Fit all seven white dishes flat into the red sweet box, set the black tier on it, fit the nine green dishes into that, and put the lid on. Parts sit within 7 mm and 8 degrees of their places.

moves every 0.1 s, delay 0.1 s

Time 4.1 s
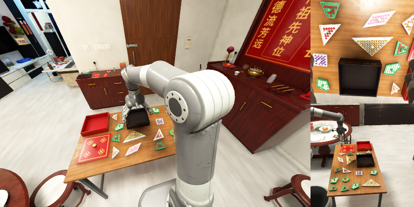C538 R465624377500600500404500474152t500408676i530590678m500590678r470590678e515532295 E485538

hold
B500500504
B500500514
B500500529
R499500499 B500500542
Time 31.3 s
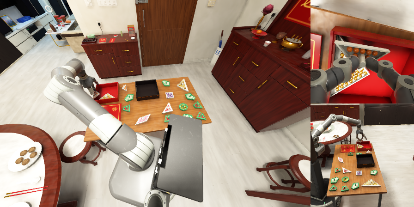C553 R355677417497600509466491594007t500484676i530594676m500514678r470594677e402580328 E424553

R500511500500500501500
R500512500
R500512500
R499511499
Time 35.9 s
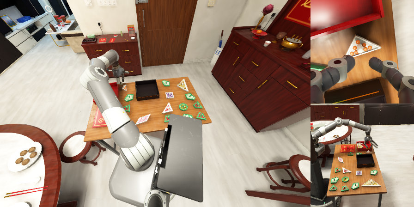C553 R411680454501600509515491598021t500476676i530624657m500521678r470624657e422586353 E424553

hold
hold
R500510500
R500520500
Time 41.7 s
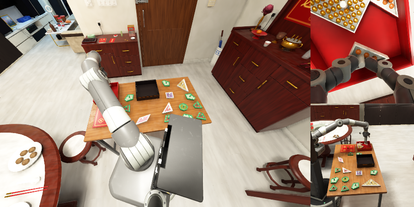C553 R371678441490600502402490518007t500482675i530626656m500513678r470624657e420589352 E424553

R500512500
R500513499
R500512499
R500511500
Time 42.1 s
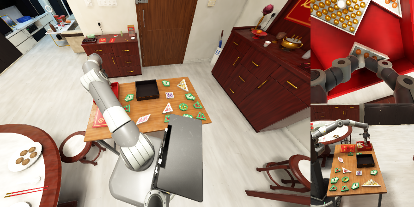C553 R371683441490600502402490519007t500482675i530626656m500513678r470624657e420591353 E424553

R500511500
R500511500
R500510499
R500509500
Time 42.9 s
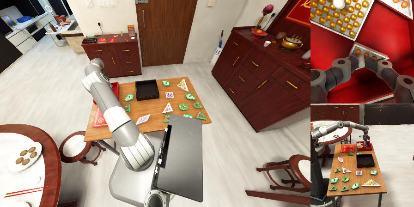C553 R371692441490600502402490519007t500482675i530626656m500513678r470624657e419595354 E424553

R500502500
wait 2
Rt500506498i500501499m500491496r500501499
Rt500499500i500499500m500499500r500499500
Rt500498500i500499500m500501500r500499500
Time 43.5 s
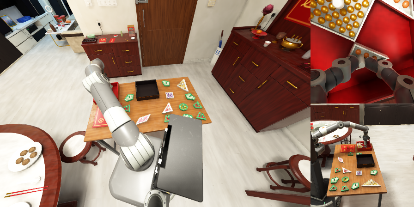C553 R371692441490600502402490519007t500482675i530626656m500513678r470625657e419595354 E424553

Rt500497500m500502500r500501500
Rt500496500i500503497m500503500r500500501
Rt500496500m500504500r500501500
hold
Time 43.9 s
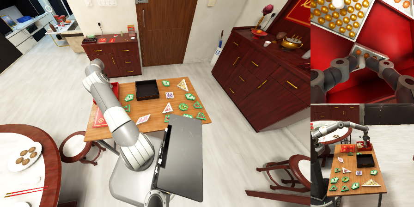C553 R371693441490600502402490519012t500480675i530621661m500515678r470624657e419595354 E424553

Rt500497500
hold
Rt500498500
R500494500t500498500
R500482500
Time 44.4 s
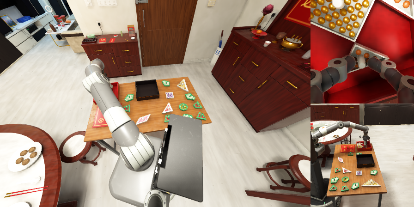C553 R371693441490600502402490519019t500476675i530622660m500519678r470625657e419595354 E424553

R500472499t500501501m500502500
R500467499
R500474500
R500487500t500501500i500505496
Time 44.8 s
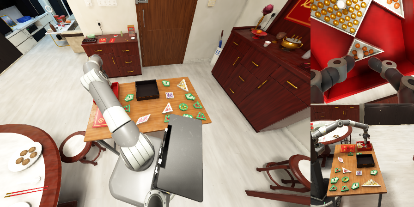C553 R371684441490599502402490519021t500476676i530622660m500520678r470624657e420590353 E424553

Ri500503497
Ri500503497
Ri500501499
R504496497
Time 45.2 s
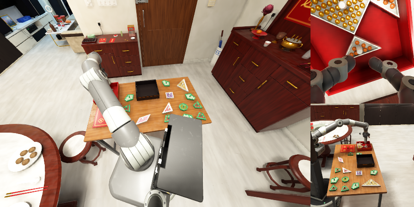C553 R371679441490600502402490519021t500477676i530624657m500521678r470624657e420589353 E424553

R512490490500499500500
R521487482500498500500e503464482
R530489474500498500500
R536493469500497499500
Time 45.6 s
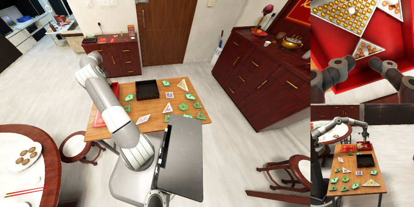C553 R376676437490599502402490518021t500477676i530625656m500521678r470624657e421579348 E424553

R542496465499496499500
R546498462499496499500
R548499461499496499500
R549499459499496499500
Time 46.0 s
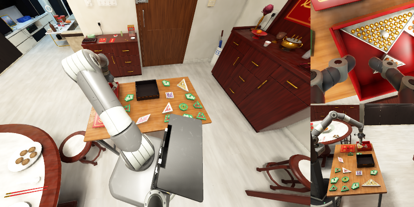C553 R394674422490599502401490512021t500477676i530625657m500521678r470624657e428559337 E424553

R550500459499496499500
R549500459499496499500
R549500459499496499500
R549500459499495499500e525477477
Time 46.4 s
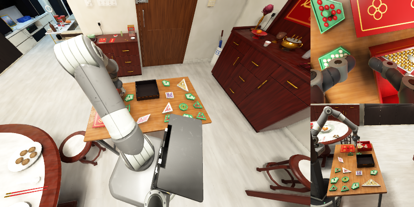C553 R413673406490599501401490507021t500477676i530625657m500521678r470624657e441544327 E424553

R549500459499495499500e525479477
R549500460499496499500e526481477
R550500460499496499500
R550500460499496499500
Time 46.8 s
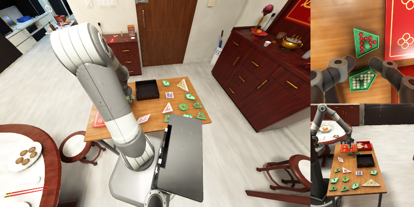C553 R437674385490599501401490499021t500477676i530625657m500521678r470624657e453534316 E424553

R548502461499496499500
R546504463499496499500
R540506468499497499500
R532508474499498499500
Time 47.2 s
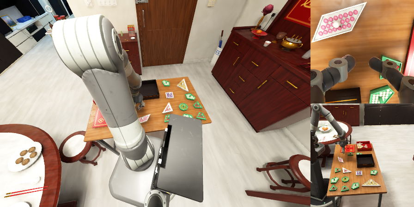C553 R456674370490600500401490493021t500477676i530625657m500521678r470624657e465528306 E424553

R523512482
R515513489500499499500
R507508495
hold
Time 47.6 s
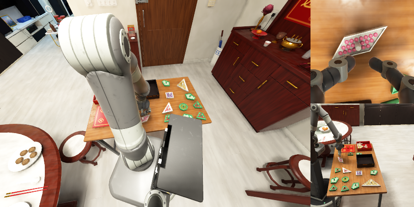C553 R468678359490600499401490490021t500477676i530625657m500521678r470624657e468528306 E424553

R500500500
hold
R500502501
R500510500
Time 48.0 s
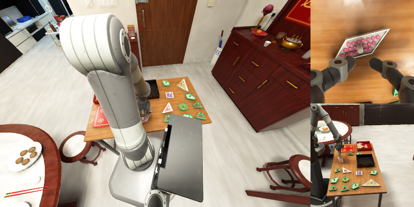C553 R469680358491600499401491490021t500477676i530625657m500521678r470624657e468528306 E424553

R500519500
R500525500
R500525500
R500519499
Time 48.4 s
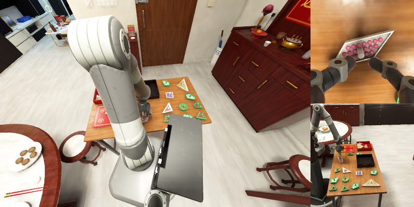C553 R469687359491600499401491490021t500477676i530625657m500521678r470624657e466531314 E424553

R500513499
R500506499
R500502500
R500500500
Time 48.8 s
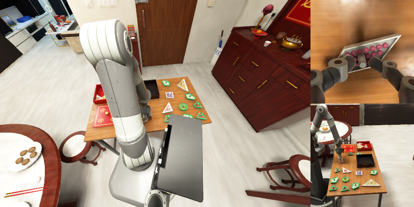C553 R469694358491600499401491490021t500477676i530625657m500521678r470624657e466534321 E424553

hold
Rt500505500m500495500
hold
Rt500505500m500495500
Rt500505500m500495500
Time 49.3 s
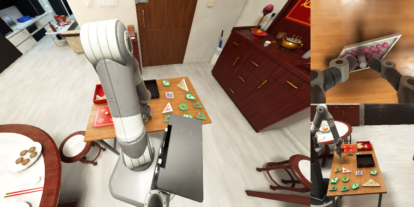C553 R469694359491600499401491490017t500479676i530625657m500519678r470624657e466534321 E424553

Rt500505500m500494500
Rt500501499m500498499
Rt500505498i500496503m500491496r500498501
Rt500509496i500493506m500485493r500494505
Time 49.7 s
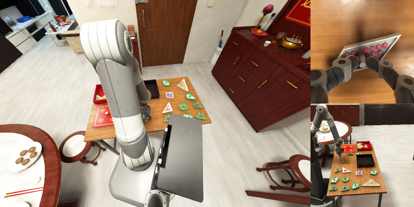C553 R469693359491600499401491490010t500482676i530625657m500516679r470624657e466534321 E424553

R500497500t500512495i500493506m500482492r500493506
R500484500i500492506r500492506
R500471500t500512495i500492506m500482492r500492506
R500462500i500492506r500492506
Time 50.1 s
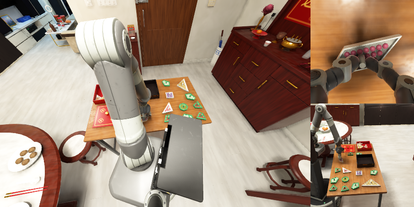C553 R469689358491600500401491490007t500483676i530616664m500514678r470616664e466532318 E424553

R500459500i500492505r500492505
R500465500i500492505r500492505
R500475500i500492505r500492505
R500487501i500492505r500492505
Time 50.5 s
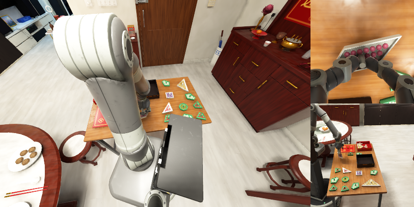C553 R469673358491600500401491490007t500483676i530606670m500514678r470606671e471526300 E424553

R500496501499500500500i500492504
hold
hold
Ri500497501 B500500499
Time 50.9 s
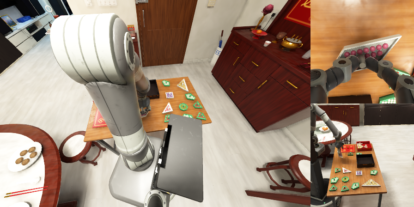C553 R469671358491600499401491490007t500483676i530597675m500514678r470599675e472525297 E424553

B500500492
B500500478
B500500464
R501500500 B500500452
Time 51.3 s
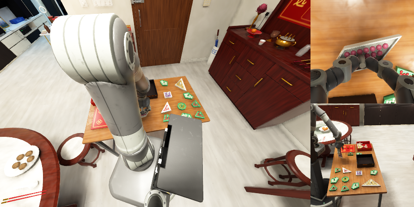C553 R469671359491600499401491490007t500483676i530595676m500514678r470599675e472525297 E424553

R501500500500501500500 B500500441
B500500434
B500500429
B500500427
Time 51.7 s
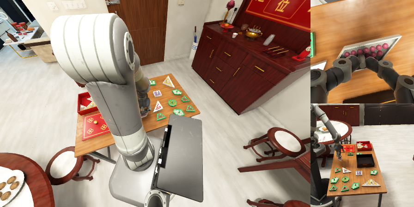C553 R470671359491600499401491491007t500483676i530595676m500514678r470599675e471525296 E424553

B500500429
B500500433
B500500440
B500500449
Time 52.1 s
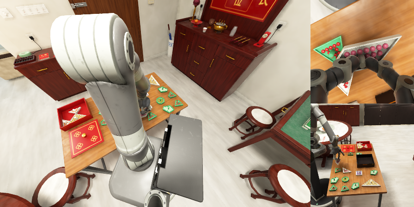C553 R470671359491600499401491491007t500483676i530595676m500514678r470599675e471525297 E424553

B500500462
B500500476
B501500489
R499499500 B508500492
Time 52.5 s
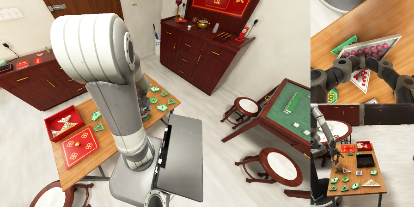C553 R470671359491600499401491491007t500483676i530595676m500514678r470599675e472525297 E424553

B521500485
B536499473
B547498464
B553498460
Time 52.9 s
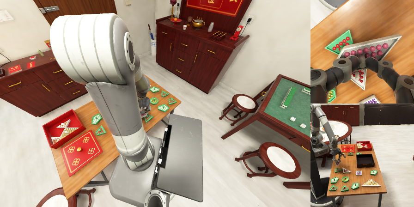C553 R469671359491600499401491491007t500483676i530595676m500514678r470599675e474525296 E424553

R501500500 B553498460
B549498463
B539499472
B524500483
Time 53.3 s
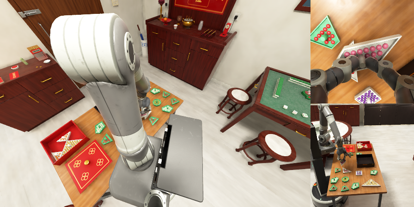C553 R470671358491600499401491491007t500483676i530595676m500514678r470599675e474525296 E424553

R501499499
hold
hold
hold
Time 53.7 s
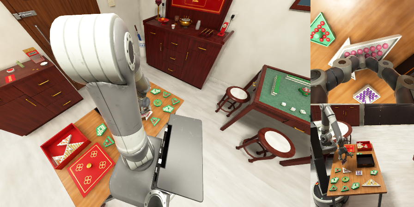C553 R469671358491600499401491491007t500483676i530595676m500514678r470599675e471525297 E424553

R487499498
R475498495500499500500
R462498492500497500500
R452499492500495500500
